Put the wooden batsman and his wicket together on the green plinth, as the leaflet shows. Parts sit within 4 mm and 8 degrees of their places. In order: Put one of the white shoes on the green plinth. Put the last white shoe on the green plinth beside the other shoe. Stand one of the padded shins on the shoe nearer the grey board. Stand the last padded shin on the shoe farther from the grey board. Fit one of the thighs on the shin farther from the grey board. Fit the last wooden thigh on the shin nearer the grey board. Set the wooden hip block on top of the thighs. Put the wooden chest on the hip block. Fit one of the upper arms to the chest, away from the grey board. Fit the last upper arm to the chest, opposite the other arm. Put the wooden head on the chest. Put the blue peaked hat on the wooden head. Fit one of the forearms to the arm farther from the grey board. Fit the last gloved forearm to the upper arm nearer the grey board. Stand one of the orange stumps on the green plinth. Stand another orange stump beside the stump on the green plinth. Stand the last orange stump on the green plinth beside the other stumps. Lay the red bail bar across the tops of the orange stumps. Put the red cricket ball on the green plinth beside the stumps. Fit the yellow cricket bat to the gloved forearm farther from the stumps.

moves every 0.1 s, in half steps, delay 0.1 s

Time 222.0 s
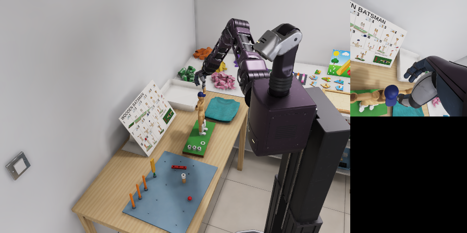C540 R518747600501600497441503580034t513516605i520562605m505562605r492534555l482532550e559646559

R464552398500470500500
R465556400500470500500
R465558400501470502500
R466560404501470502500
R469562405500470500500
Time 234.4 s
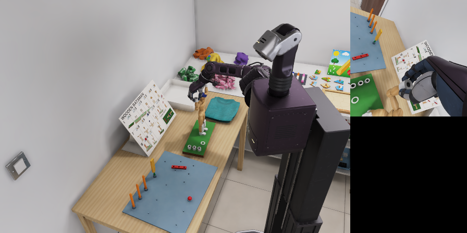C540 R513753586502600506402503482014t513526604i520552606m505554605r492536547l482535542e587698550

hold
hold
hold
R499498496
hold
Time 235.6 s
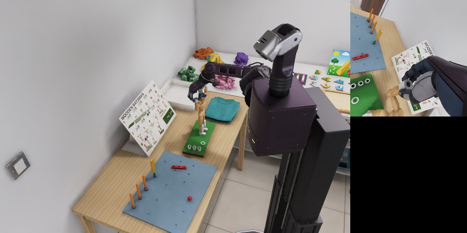C540 R513753586502600506402503482014t513526604i520552606m505554605r492536547l482535542e587698550

Rt500499500i500501500m500501500
Rt500497500i500503500m500503500
Rt500495500i500505500m500505500
Rt500493500i499508500m500507500r500500503l500499503
Rt500495500i500505500m500504500r500499503
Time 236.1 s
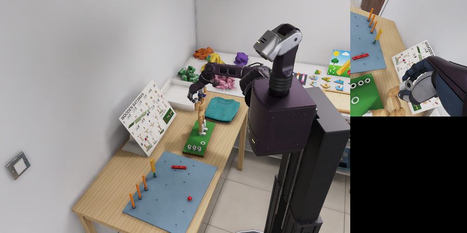C540 R513754586502600506402503482025t513521604i520558606m505559605r492536548l482535543e586698550

Rm500501500r500498506l501498505
R499496496r500499503l500499502
R499478496r500500503l501498503
R496460493r500500502
R479460473i499500500l501499502
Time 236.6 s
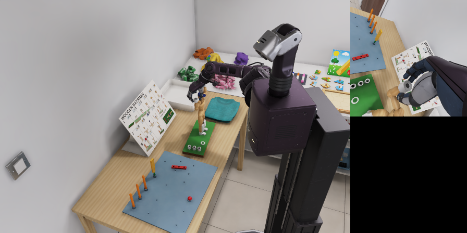C540 R513750585502600506402503482029t513518604i520560606m505560605r492534553l482532548e587697550

R458472449t500501500i499498500r500499502l500501502
R439488425497502499500t500506499i499496499m500498499r500500501l500501501
R429498412t500501500i500499500m500501500r500500501e474492511
R425506407498502501500t500504499i500497499m500498499e466494511
R426508409499502503500t500498500i500501500m500501500e458496512
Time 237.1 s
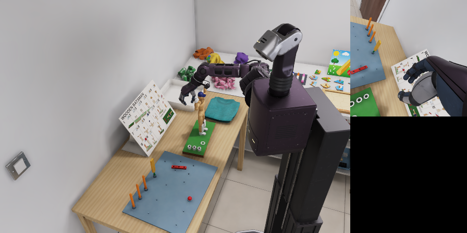C540 R498747568503600505401504484025t513521604i520558605m505560605r492534555l482533550e583695553

R426510409499504503500t500503500i500498500m500499500
R426510409t500507499i500497500m500497500r500500498l500500498
R425512407498502501500t501511498i500495499m500495499
R425512407498502501500t500497501i500502500m500500501r500500501l500500501
R425514407497504503500e426536487
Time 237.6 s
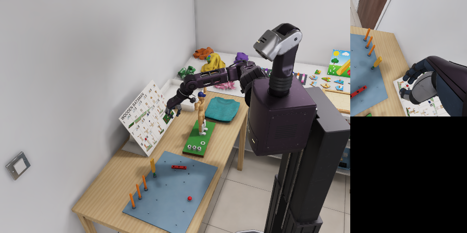C540 R480750545503600504401503486014t513529603i520554605m505556604r492534554l482533548e567695555

R426514409m500502501e429558469
R428516408499504503500
R426516409
R425516407498502501500
R425516407498502501500
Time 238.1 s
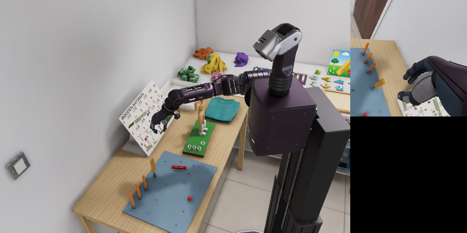C540 R461755522502600503401502489024t513521605i520558605m505558605r492534556l482533550e548711543

R428516408499504503500
R428518408
R428518408499502503500
R429520407499502503500
R430522409499504503500
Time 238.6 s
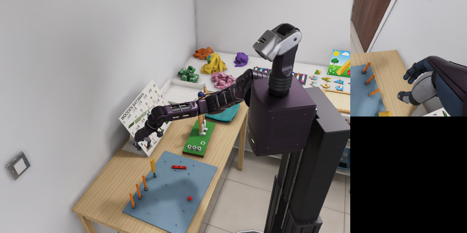C540 R444759502501600502400501491025t513521605i520558605m505558605r492534556l482533550e532719528

R430522409
R434522416499502503500
R439522423499502503500
R452520438
R465516451
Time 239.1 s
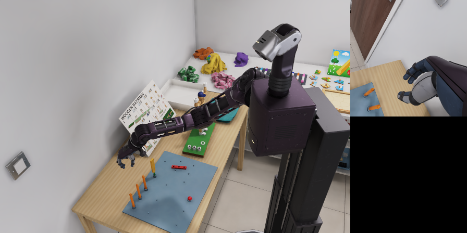C540 R427764480501600500400501493025t513521605i520558605m505558605r492534556l482533550e516720506

R482508472
hold
R502500499
hold
hold
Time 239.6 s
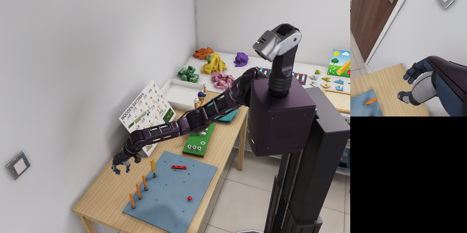C540 R424766476500600500400500493025t513521605i520558605m505558605r492534556l482533550e511718499

R503502497500502500500
R504512499e501514502
R502526499e501530502
R502542499e501544502
R501552497e500548500
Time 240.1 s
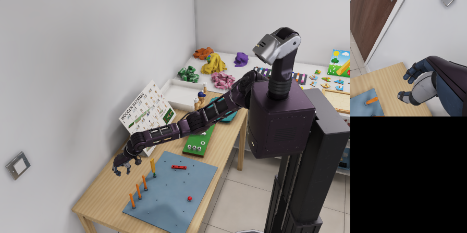C540 R424771476500600500400500494025t513521605i520558605m505558605r492534556l482533550e511723498

R501558497e501548497
R501550497e501546497
R504544499e502546499
R504540499e501544502
R502540499e501544502
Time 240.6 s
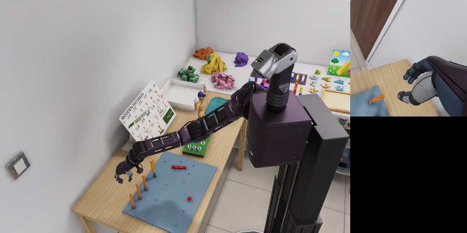C540 R424785476500600500400500494025t513521605i520558605m505558605r492534556l482533550e511735498

R501542497e500544500
R501542497e500544500
R501542497e501544502
R501540497e501546502
R502536499e501546504
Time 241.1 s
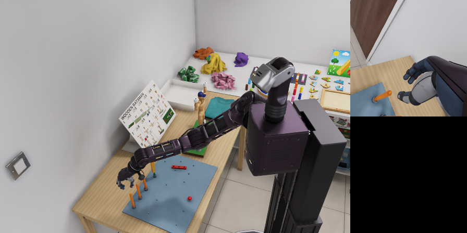C540 R424796476500600500400500494025t513521605i520558605m505558605r492534556l482533550e511746498

R502522499e501534504
hold
hold
hold
hold
